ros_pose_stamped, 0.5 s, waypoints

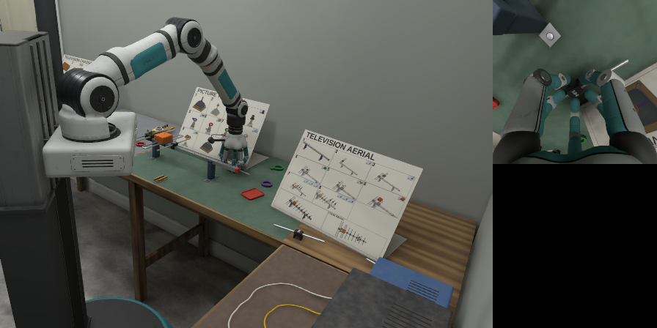R 538 405 28, 0 0 -100, 79 61 0, 36, tips 0 -26 147, 25 -8 147, 15 21 147, -15 21 146, -24 -8 146. Base. Camera 229 -1012 676, 23 89 -40, 97 -22 7
pose: {position: {x: 0.5378, y: 0.4052, z: 0.0284}, orientation: {x: -0.440, y: -0.898, z: 0.001, w: 0.001}}
gripper: {position: 0.0359}
thumb: {thumb_x: 0.0000, thumb_y: -0.0257, thumb_z: 0.1466}
index: {index_x: 0.0249, index_y: -0.0082, index_z: 0.1466}
middle: {middle_x: 0.0151, middle_y: 0.0209, middle_z: 0.1468}
ring: {ring_x: -0.0154, ring_y: 0.0213, ring_z: 0.1462}
little: {little_x: -0.0244, little_y: -0.0079, little_z: 0.1464}
base: {forward: 0.0000, left: 0.0000, turn_left: 0.000}

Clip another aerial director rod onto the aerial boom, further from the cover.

pose: {position: {x: 0.5378, y: 0.4051, z: 0.0279}, orientation: {x: -0.440, y: -0.898, z: 0.001, w: 0.001}}
gripper: {position: 0.0233}
thumb: {thumb_x: 0.0000, thumb_y: -0.0178, thumb_z: 0.1467}
index: {index_x: 0.0177, index_y: -0.0054, index_z: 0.1468}
middle: {middle_x: 0.0121, middle_y: 0.0159, middle_z: 0.1469}
ring: {ring_x: -0.0117, ring_y: 0.0170, ring_z: 0.1463}
little: {little_x: -0.0184, little_y: -0.0056, little_z: 0.1465}
base: {forward: 0.0000, left: 0.0001, turn_left: 0.000}
